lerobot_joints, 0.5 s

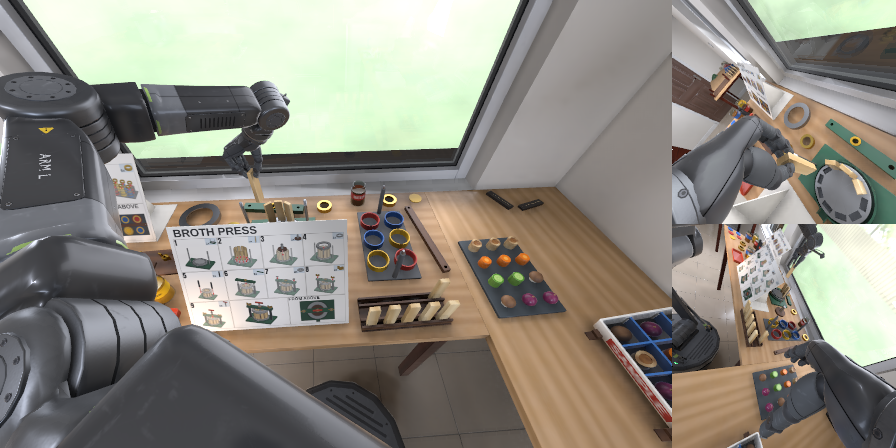R joints -47 118 44 74 145 -81 -79, 447 -398 385, 0 0 -100, 17 99 0, 96, tips 15 -12 123, 21 106 124, 4 106 125, -13 107 122, -28 104 102. L joints 114 61 -124 91 72 -101 126, 445 497 281, -1 0 -100, 19 -98 0, 7, tips 15 -35 124, 23 -57 125, 6 -58 125, -10 -42 56, -22 -42 51. Torso joints 374. Base. Head 27 48. Camera 63 37 684, 59 30 -75, 46 -89 0
{"right_j1.pos": -46.8, "right_j2.pos": 117.5, "right_j3.pos": 44.5, "right_j4.pos": 74.3, "right_j5.pos": 145.5, "right_j6.pos": -81.3, "right_j7.pos": -79.1, "right_grip.pos": 100, "right_thumb_x.pos": 15.0, "right_thumb_y.pos": -12.0, "right_thumb_z.pos": 123.1, "right_index_x.pos": 21.1, "right_index_y.pos": 105.6, "right_index_z.pos": 124.2, "right_middle_x.pos": 4.0, "right_middle_y.pos": 106.3, "right_middle_z.pos": 125.3, "right_ring_x.pos": -12.5, "right_ring_y.pos": 106.7, "right_ring_z.pos": 121.6, "right_little_x.pos": -28.1, "right_little_y.pos": 104.4, "right_little_z.pos": 102.2, "left_j1.pos": 114.4, "left_j2.pos": 60.9, "left_j3.pos": -123.6, "left_j4.pos": 90.8, "left_j5.pos": 72.3, "left_j6.pos": -100.6, "left_j7.pos": 126.4, "left_grip.pos": 8, "left_thumb_x.pos": 14.8, "left_thumb_y.pos": -35.0, "left_thumb_z.pos": 124.0, "left_index_x.pos": 23.4, "left_index_y.pos": -57.0, "left_index_z.pos": 125.1, "left_middle_x.pos": 5.7, "left_middle_y.pos": -57.7, "left_middle_z.pos": 124.8, "left_ring_x.pos": -10.1, "left_ring_y.pos": -42.0, "left_ring_z.pos": 56.1, "left_little_x.pos": -22.0, "left_little_y.pos": -42.2, "left_little_z.pos": 50.8, "t1.pos": 373.7, "forward.pos": 0.0, "left.pos": 0.0, "turn_left.pos": 0.0, "pan.pos": 27.2, "tilt.pos": 48.1}

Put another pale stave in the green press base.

{"right_j1.pos": -46.9, "right_j2.pos": 117.5, "right_j3.pos": 44.4, "right_j4.pos": 74.4, "right_j5.pos": 145.5, "right_j6.pos": -81.1, "right_j7.pos": -79.2, "right_grip.pos": 100, "right_thumb_x.pos": 14.9, "right_thumb_y.pos": -12.0, "right_thumb_z.pos": 123.1, "right_index_x.pos": 21.1, "right_index_y.pos": 105.6, "right_index_z.pos": 124.3, "right_middle_x.pos": 3.9, "right_middle_y.pos": 106.3, "right_middle_z.pos": 125.3, "right_ring_x.pos": -12.6, "right_ring_y.pos": 106.7, "right_ring_z.pos": 121.6, "right_little_x.pos": -28.2, "right_little_y.pos": 104.3, "right_little_z.pos": 102.2, "left_j1.pos": 99.7, "left_j2.pos": 60.1, "left_j3.pos": -122.1, "left_j4.pos": 86.0, "left_j5.pos": 67.9, "left_j6.pos": -90.5, "left_j7.pos": 131.5, "left_grip.pos": 0, "left_thumb_x.pos": 16.2, "left_thumb_y.pos": -47.5, "left_thumb_z.pos": 119.9, "left_index_x.pos": 22.4, "left_index_y.pos": -49.6, "left_index_z.pos": 122.4, "left_middle_x.pos": 5.6, "left_middle_y.pos": -52.6, "left_middle_z.pos": 122.5, "left_ring_x.pos": -10.6, "left_ring_y.pos": -41.5, "left_ring_z.pos": 56.7, "left_little_x.pos": -21.6, "left_little_y.pos": -42.2, "left_little_z.pos": 50.7, "t1.pos": 375.2, "forward.pos": 0.1, "left.pos": -0.2, "turn_left.pos": 0.0, "pan.pos": 27.1, "tilt.pos": 48.1}
